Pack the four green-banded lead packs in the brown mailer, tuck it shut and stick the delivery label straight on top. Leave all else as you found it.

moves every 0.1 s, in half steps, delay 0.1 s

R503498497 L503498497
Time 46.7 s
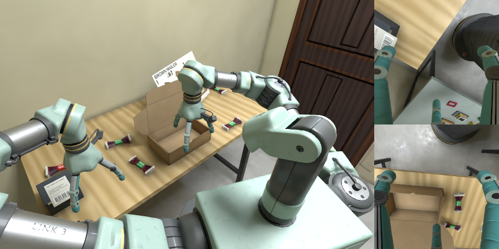C538 R506634408500600500404500471142t500418647i571541647m429541647e574593414 L433635352500600500596500529142t500582647i571459647m429459647e418560285

hold
L500496497
L497496494501498499500
L491496492503494500500
L487498488504492498500
L482498484504490498500
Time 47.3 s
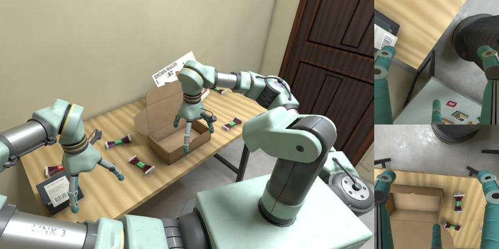C538 R506634408500600500404500471142t500418647i571541647m429541647e574593414 L432635351501600501595499531142t500582647i571459647m429459647e418562282

L478500479506490497500
L475502477504488496500
L475506474505488494500
L475510474507486493500
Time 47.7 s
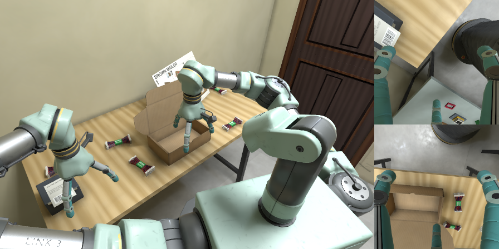C538 R506634408500600500404500471142t500418647i571541647m429541647e574593414 L429635349502600504593496536142t500582647i571459647m429459647e417565278

R503498500 L475514474508486491500
L477518475507486490500e482556461
L478522477505488489500e479562464
L481526479507488487500e478570468
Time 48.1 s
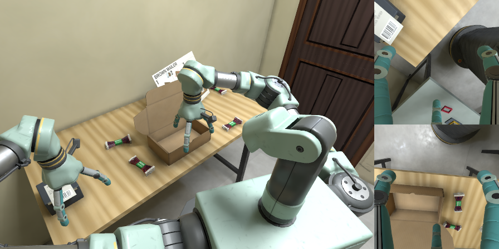C538 R506634408500600500404500471142t500418647i571541647m429541647e574593414 L423638344508599509589489544142t500582647i571459647m429459647e414576268

L485530483507490487500e478572474
L491536489505492486500e477578481
L498540496505494486500e476582491
L504542504505498486500e476584499
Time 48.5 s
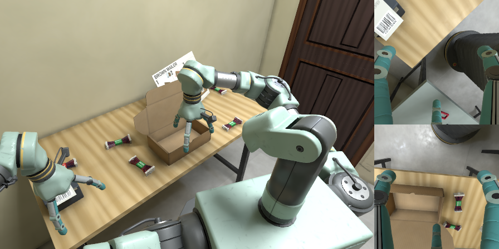C538 R506634408500600500404500471142t500418647i571541647m429541647e574593414 L421644342516598513585479548142t500582647i571459647m429459647e410588263

L510540512505500486500e475586509
L515540519504504484500e474586522
L519538526502506486500e474580533
L524536533502510489500e476570543
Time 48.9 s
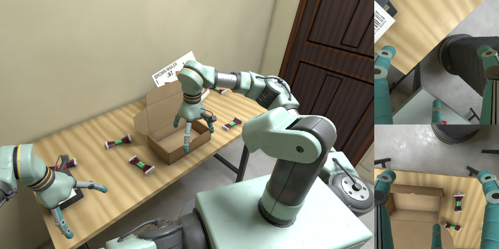C538 R506634408500600500404500471142t500418647i571541647m429541647e574593414 L422650344524596516583471548142t500582647i571459647m429459647e407599264

L528532540503512491500e475564553
L533526544500514494500
L534520548500516497500
Re494500497 L534514548499518499500e483536577
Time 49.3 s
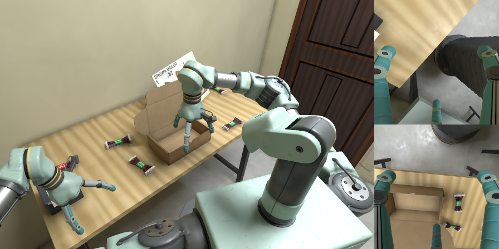C538 R506634408500600500404500471142t500418647i571541647m429541647e574593414 L426657350531594515584465542142t500582647i571459647m429459647e403610272

L533508550499518501500e483526580
Re496500499 L530500550497518506500e488510582
L530496550496518510500e489500585
Re496500499 L526490546496518513500e494488579
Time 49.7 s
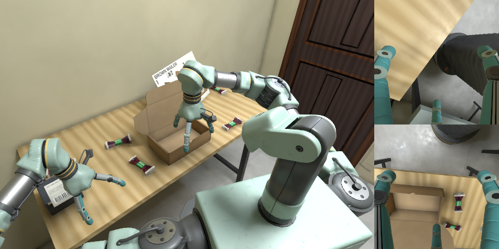C538 R506634408500600500404500471142t500418647i571541647m429541647e574593414 L432659360532594510589467532142t500582647i571459647m429459647e400615288

L523486543496518516500e498482575
L518482539498516517500e501474569
L515480533498514517500e503468564
L509478531496512519500e505460556
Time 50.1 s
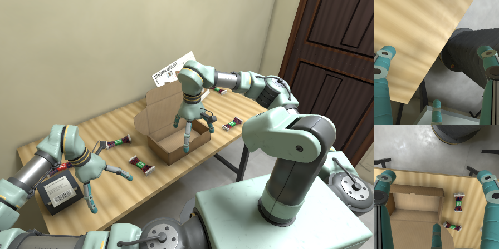C538 R506634408500600500404500471142t500418647i571541647m429541647e574592414 L435658367525597505594474524142t500582647i571459647m429459647e400612297

L508476527496510519500e506462552
L504474523496510519500e507460545
L501474520498508520500e508462541
L499476516498506517500e510464536
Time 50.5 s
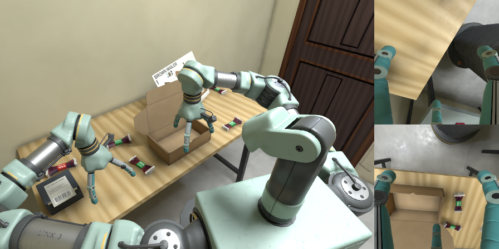C538 R506634408500600500404500471142t500418647i571541647m429541647e574592414 L436654372515599502597485518142t500582647i571459647m429459647e401606306

L498476514499504516500e509466531
L498478511499504513500e509468525
L499480507499504513500e508474521
L500484506499502510500e508478518
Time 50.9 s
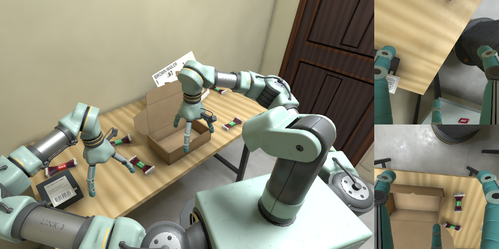C538 R506634408500600500404500471142t500418647i571541647m429541647e574592414 L434650375505600500599495515142t500582647i571459647m429459647e403598311

L500488503
L501492501499500504500
L501494499500500503500
hold
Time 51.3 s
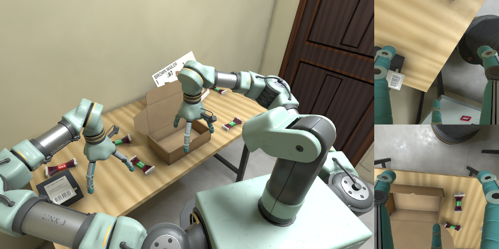C538 R506634408500600500404500471142t500418647i571541647m429541647e574592414 L434649375501600500599499514142t500582647i571459647m429459647e403597312

hold
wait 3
L504494498
hold
hold
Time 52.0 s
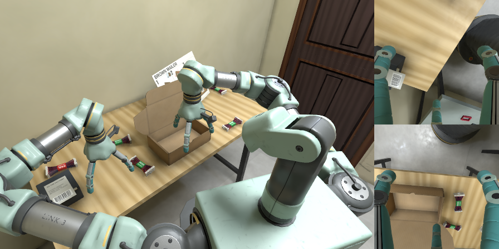C538 R506634408500600500404500471142t500418647i571541647m429541647e574592414 L434649375500600500599500514142t500582647i571459647m429459647e403596312

L504496498
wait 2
R547484508t500505500i496498500m504498500 L516512529500506500500t500495500i496503500m505503500
R591472517t500512500i490494500m510494500 L529530563499510499500t500488500i489506500m511506500
R625462527i490494500m510494500 L543548598500516497500t500488500i490506500m510506500
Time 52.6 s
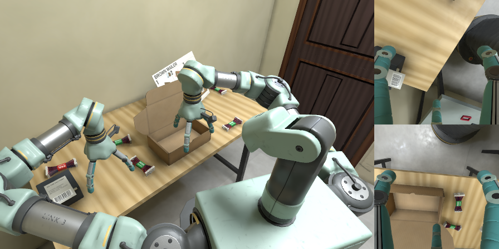C538 R507634408500600500404500471142t500419647i570540647m430540647e575592414 L434649376500600500599500514142t500581647i570460647m430460647e404596313

R627464526t500509499i491495499m509495499 L550558616500520497500t500490500i491505500m509505500
R588472517t500506500i491495500m509495500 L552562623501524499500t500494500i491505500m510506500
R544484506500500500500t500505500i490494500m510494500 L552564623501524499500t500495500i490506500m510506500
Rt500506500i490494500m510494500 L551562621501522501500t500495500i490505500m509506500
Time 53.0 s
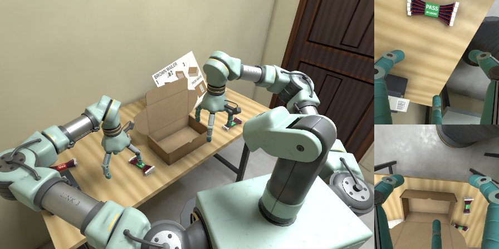C538 R528628413499600500404499471114t500433647i556532647m444532647e596588415 L443659397502600499600498501113t500566647i556468647m445468647e411599338

Rt500507500i490494500m510494500 L550560616501520501500t500494500i490506500m510506500
Rt500508500i490494500m510494500 L546552600503518503500t500493500i490506500m510506500
Rt500508500i490494500m510494500 L538542577504514504500t500492500i490506500m510505500
Rt500508500i496498500m504498500 L524524545t500491500i496502500m504502500
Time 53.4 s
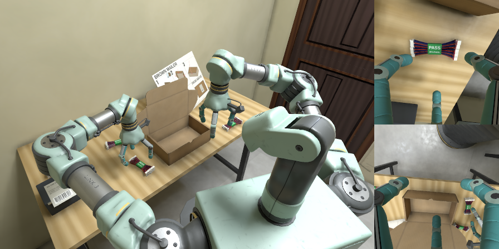C538 R528628413500600500404500471090t500442647i544525647m456525647e596588415 L451670417501600498599499489090t500559647i544475647m457475647e422604355

Rt500508500i496498500m504498500 L512510519t500491500i496502500m504502500
Rt500509500i497498500m503498500 Lt500491500i497502500m503502500
Rt500505500i499500500m501500500 Lt500495500
Rt500508499i487493497m513493497 Lt500492499i487507498m513507498
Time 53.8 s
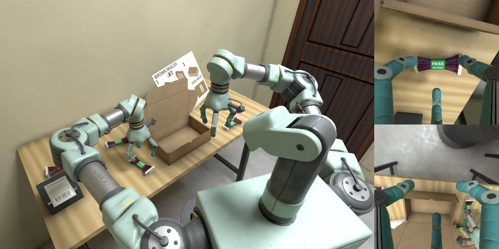C538 R528627413500600500404500471075t500452647i539522647m461522647e596588415 L453672421500600500599500487075t500548647i539478647m461478647e424605357

Rt500503500i499499500m501499500 Lt500497500i499501500m501500500
Rt500510499i489493498m511493498 Lt500489498i488507497m511506497
Rt500501500i505503501m495503501 Lt500499500i505497500m495497500
R504496496t500499500 Lt500501500
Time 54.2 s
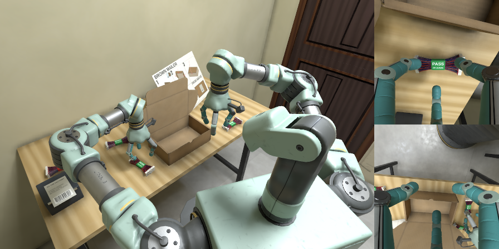C538 R528628413500600500404500471059t500460646i531518646m469518646e596588415 L453672421500600500599500487057t500539646i531482646m469482646e424605357

Ri506504501m494504501 Li507496501
L501498499500502500500
hold
hold
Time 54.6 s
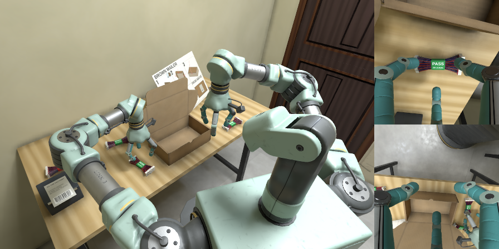C538 R529627412500600500404500471069t500457646i537521647m463521647e596588415 L453672421500600500599500486069t500542646i537479646m463479646e424605357

L503496497
hold
L504510496500498500500
L505534494
L505556494500498500500
